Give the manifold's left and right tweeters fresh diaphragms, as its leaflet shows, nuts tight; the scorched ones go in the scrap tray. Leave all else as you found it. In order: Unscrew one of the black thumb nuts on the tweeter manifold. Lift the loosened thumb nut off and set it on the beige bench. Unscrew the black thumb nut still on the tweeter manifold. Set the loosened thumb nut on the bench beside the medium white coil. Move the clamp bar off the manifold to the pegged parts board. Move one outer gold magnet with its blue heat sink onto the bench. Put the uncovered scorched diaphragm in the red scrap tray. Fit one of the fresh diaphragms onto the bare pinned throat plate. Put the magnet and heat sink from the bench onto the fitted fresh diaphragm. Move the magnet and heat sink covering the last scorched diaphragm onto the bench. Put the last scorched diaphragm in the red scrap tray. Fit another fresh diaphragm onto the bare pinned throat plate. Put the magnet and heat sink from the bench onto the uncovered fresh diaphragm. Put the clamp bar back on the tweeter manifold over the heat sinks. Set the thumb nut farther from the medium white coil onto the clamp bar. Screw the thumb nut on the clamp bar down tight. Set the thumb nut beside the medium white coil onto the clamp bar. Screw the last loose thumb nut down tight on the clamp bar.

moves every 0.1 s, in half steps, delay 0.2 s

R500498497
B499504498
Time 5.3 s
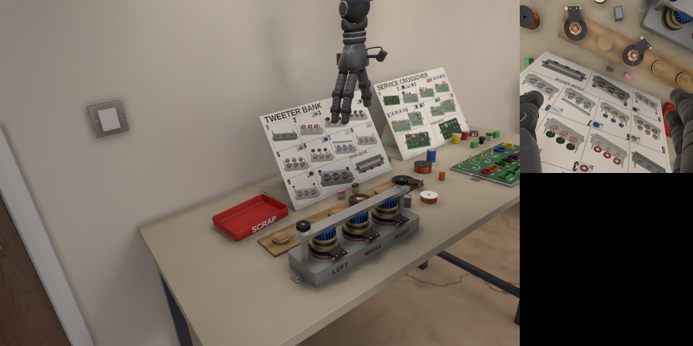C523 R562557490500600500437500422152t500408677i515590678m485590678e672453490

B497514493
B495527487
B492540481
R497494490 B490550477
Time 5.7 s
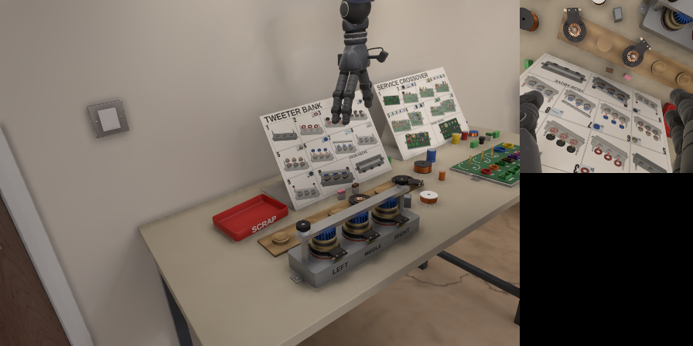C523 R563558488500600500436500423152t500408677i515590678m485590678e672453487

B490556474
B490558473
B489556473
B490551475
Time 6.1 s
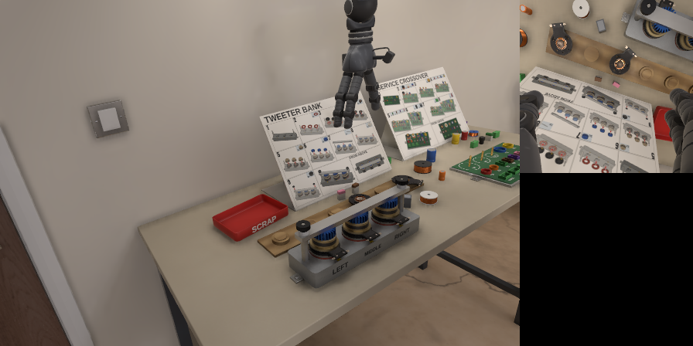C523 R562557474500600500430500429152t500408677i515590678m485590678e672453464

B492543480
B494532485
B496519491
hold
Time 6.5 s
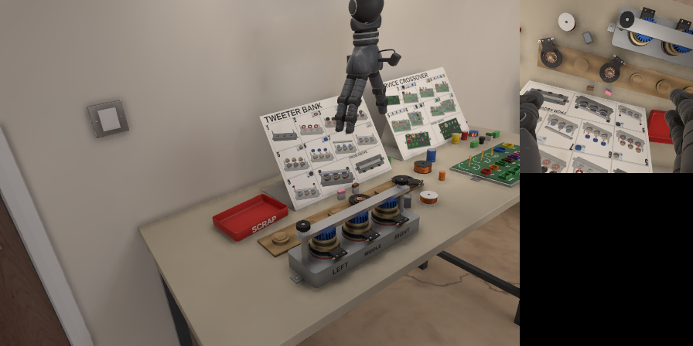C523 R563557465500600500425500433152t500408677i515590678m485590678e672454448

hold
hold
hold
hold
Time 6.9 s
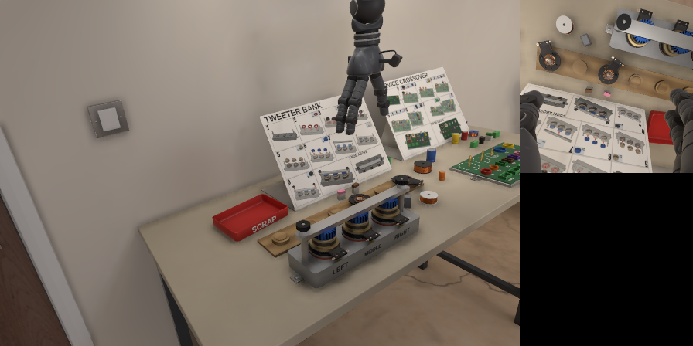C523 R563558465500600500425500434152t500408677i515590678m485590678e672454447

R489484481500508500500t500507500i500493500m500493500
R477474465500516500500t500512500i500488500m500488500
R456480436500526500500t500511500i500489500m500489500
R437496410502534499500t500509499i500490499m500490499e439504487
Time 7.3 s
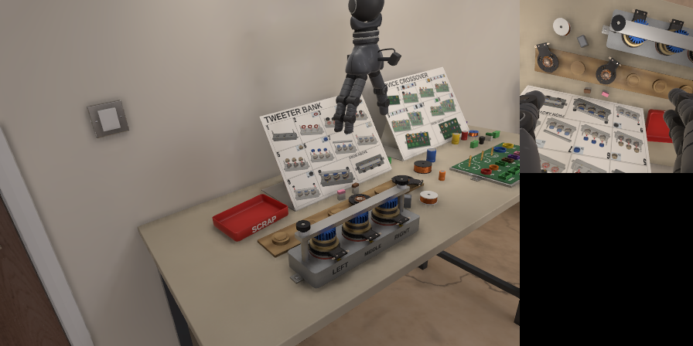C523 R561556463499600500422500437151t500412677i515586679m485586679e671453446

R425504396502538499500t500507499i500490499m500490499e426496477
R424506392500540500500t500506500i500489500m500489500e426486462
R427506392498540501500t500506500i500488500m500488500e427494467
R428506394498540501500t500507500i500488500m500488500e425510478
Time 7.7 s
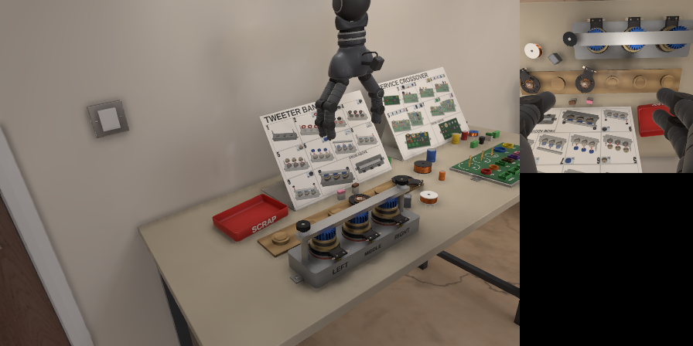C523 R545556441500600501407501463122t500426676i515570678m485570678e655451439

R427506395498540501500t500508500i500488500m500488500e420518481
R426506393498538501500t500508500i500488500m500488500e417516471
R426506393498538501500t500508500i500488500m500488500e421498449
R427506395501538502500t500509500i500488500m500488500e423500447
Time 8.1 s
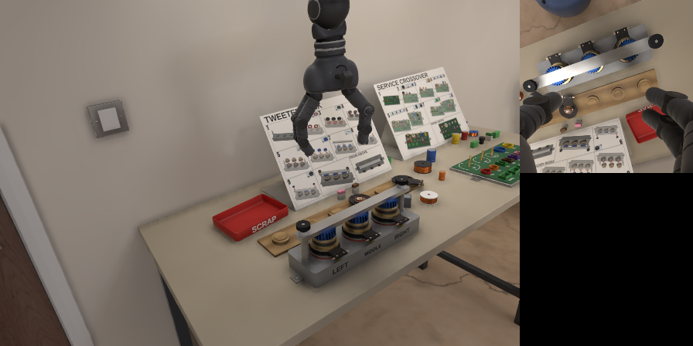C523 R529557418501600500400501493099t500434677i515555678m485555678e637452432

R437512405501536502500t500509500i500488500m500488500e427518467
R449524426498530501500t500510500i500488500m500488500e437532484
R468530456498520501500t500509500i500488500m500488500e459530498
R486528481500514503500t500511500i500489500m500489500e479526508
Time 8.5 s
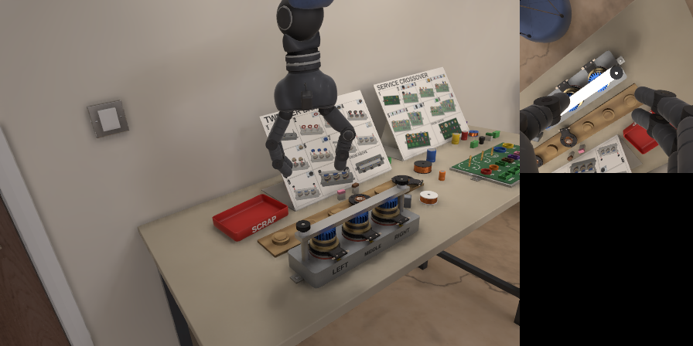C523 R516560399501600501402501518077t500443677i515543678m485543678e624452424

R497516492t500512500i500495500m500495500
R501504494t500512500i500495500m500495500
Rt500512500
Rt500503499i500497499m500497499
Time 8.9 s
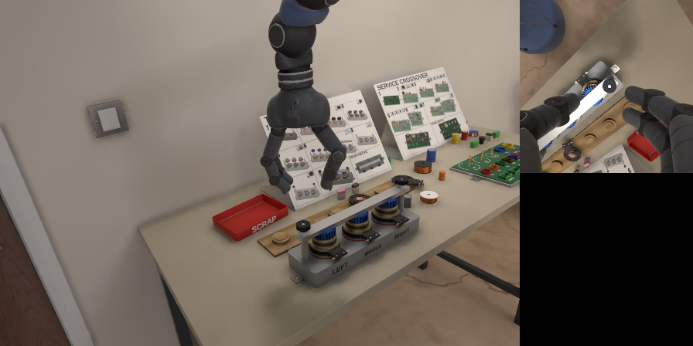C523 R513565396500600501403500526053t500457677i515532678m485532678e618457423

Rt500515496i500487497m500487497
Rt500502500i500499500m500499500
Rt500512497i500493498m500493498
R499496496t500498502i500506502m500506502
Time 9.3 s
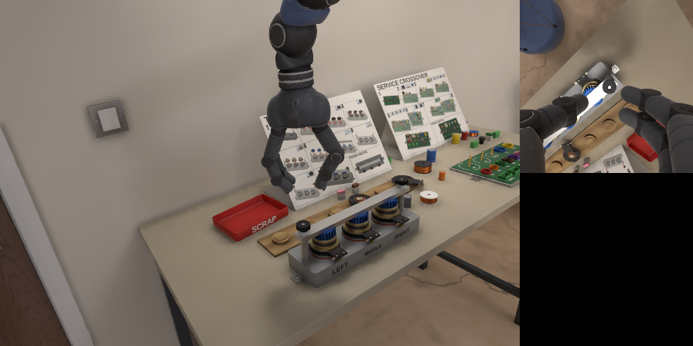C523 R513565395500600501403500526030t500471675i515523676m485523676e618457424

Ri500505501m500505501
hold
hold
hold
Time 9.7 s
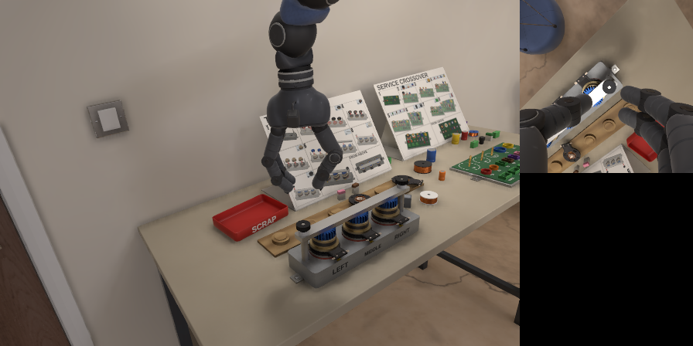C523 R513565395500600500403500526035t500470676i515528678m485528678e618457423

R500524503500504500500
R497552507499510498500
R496574508499512498500e477548526
R497582507500512500500e477550526
R500574500500510500500e482546526
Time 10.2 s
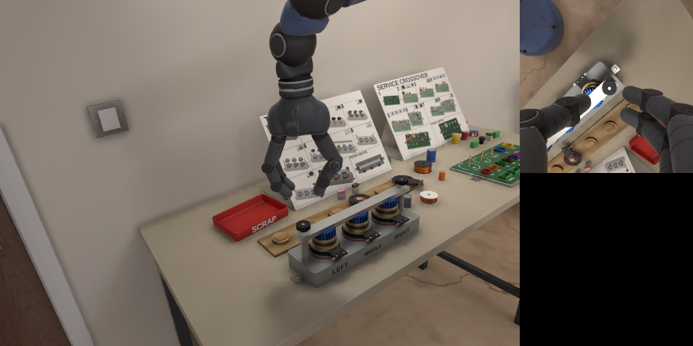C523 R512571396500600500404500529038t500469677i515529678m485529678e617461426

R500558497e484540519
R500540497501502502500e488528514
R500526497
R500510497
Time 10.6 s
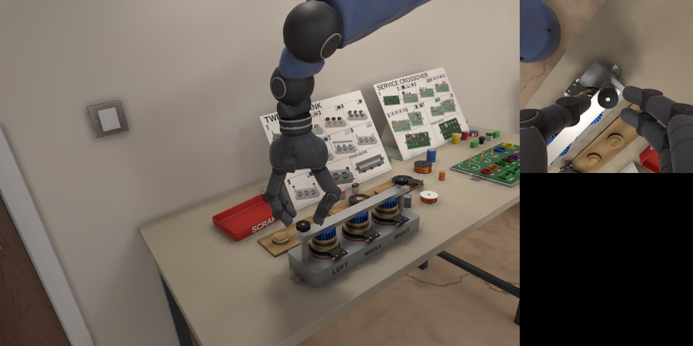C523 R512588398501600500407501536038t500469677i515529678m485529678e612471431

hold
hold
R499498496
hold
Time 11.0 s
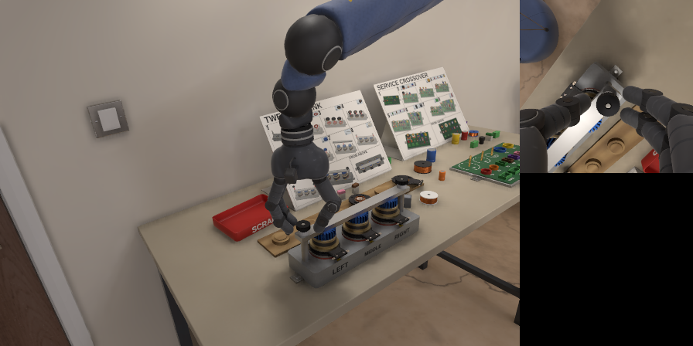C523 R512591398500600500407500536038t500469677i515529678m485529678e612472432

hold
R499498496
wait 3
R500498500t500508500i500492500m500492500
Rt500512500i500488500m500488500
Rt500512500i500488500m500488500
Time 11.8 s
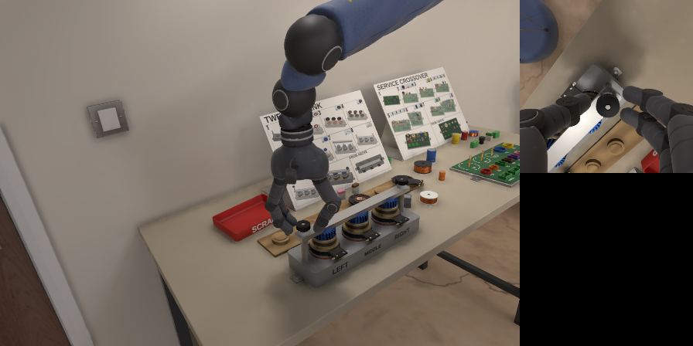C523 R512591398500600500407500536035t500470677i515528678m485528678e612472432

R500496497t500504499i500498499m500498499
Rt500515493i500492496m500490496
R499498498500492500500t500528485i500481491m500480490
R499498498500458500500t500535480i500475488m500473487
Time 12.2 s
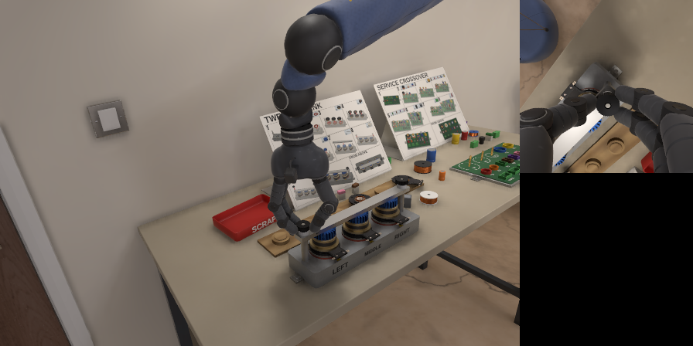C523 R512591398500600500407500536021t500477677i515520678m485521678e612472432

R499496498500422500500i500475489e501474477
R499494498500404500500t500536480i500473488m500473488
R498494497501398502500t500535481e501466470
R498494497498398501500
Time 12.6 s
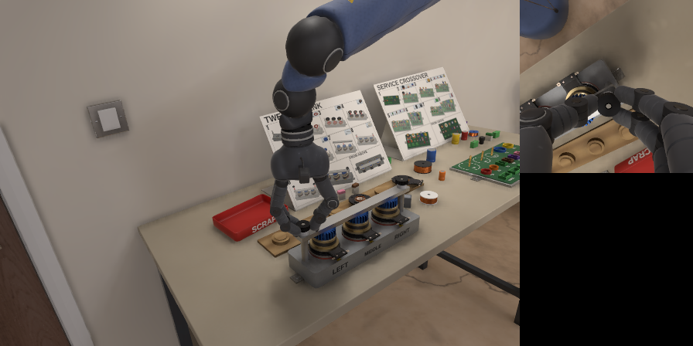C523 R512591398501600500400501497016t500480675i515519676m485519676e612469430

R498494497498398501500e497466465
R496494495500398500500
R496494495501396502500e494466457
R498494494500394500500
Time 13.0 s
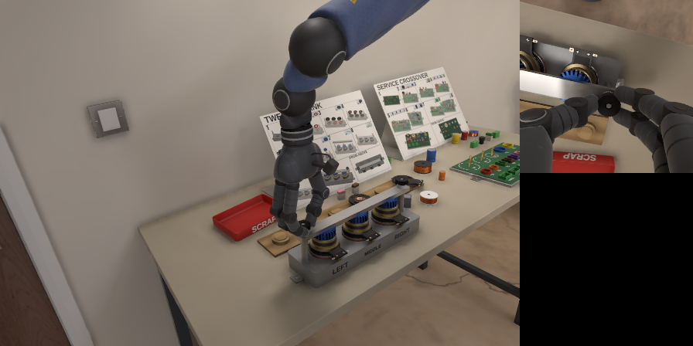C523 R512591399500600500430500428016t500480675i515519676m485519676e613461423

R498494494500394500500e493470456
R498494494498394501500
R500494493498394501500e493470453
R500494493500394500500
